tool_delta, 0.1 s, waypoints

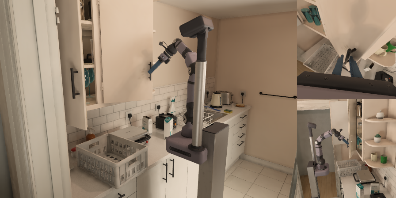R 15 129 1528, -67 71 22, 30 -1 95, 24. Camera 782, 0 21 98, 100 0 0

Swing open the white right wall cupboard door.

R500496501500499498502
